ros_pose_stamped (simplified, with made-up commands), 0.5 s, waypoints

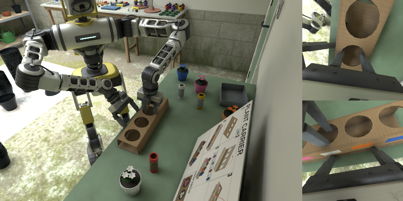R 410 99 21, 47 44 -77, 68 -73 0, 110. L 420 182 46, -5 -5 -100, 73 68 -7, 46. Base. Camera 1078 -55 664, -74 28 -62, 38 93 -3
right_pose: {position: {x: 0.4104, y: 0.0987, z: 0.0205}, orientation: {x: -0.876, y: -0.342, z: -0.317, w: 0.126}}
right_gripper: {position: 0.1100}
left_pose: {position: {x: 0.4197, y: 0.1823, z: 0.0457}, orientation: {x: -0.400, y: -0.916, z: 0.033, w: 0.015}}
left_gripper: {position: 0.0460}
base: {forward: 0.0000, left: 0.0000, turn_left: 0.000}

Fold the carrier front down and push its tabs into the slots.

right_pose: {position: {x: 0.4192, y: 0.1046, z: 0.0198}, orientation: {x: -0.877, y: -0.335, z: -0.321, w: 0.124}}
left_pose: {position: {x: 0.4195, y: 0.1819, z: 0.0400}, orientation: {x: -0.400, y: -0.917, z: 0.003, w: 0.002}}
left_gripper: {position: 0.0517}
